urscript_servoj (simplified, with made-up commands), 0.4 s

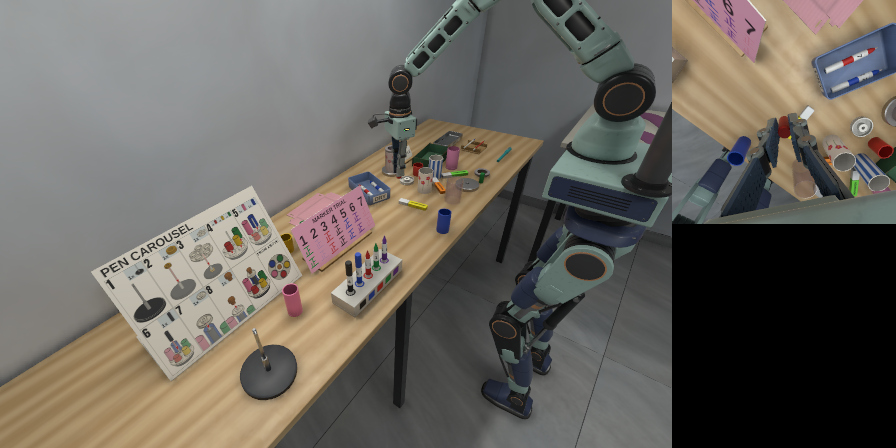R joints -7 41 16 97 -16 44 -27, 523 167 943, 0 -1 -100, 86 -52 1, 16. Torso joints 431. Base. Camera -34 1035 1491, 57 -57 -60, -74 -66 -8
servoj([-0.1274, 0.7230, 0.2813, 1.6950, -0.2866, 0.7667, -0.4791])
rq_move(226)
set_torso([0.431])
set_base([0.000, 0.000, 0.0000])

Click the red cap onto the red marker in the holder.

servoj([-0.2786, 0.6887, 0.3204, 1.6517, -0.2788, 0.8504, -0.3853])
rq_move(255)
set_base([0.000, 0.000, 0.0001])
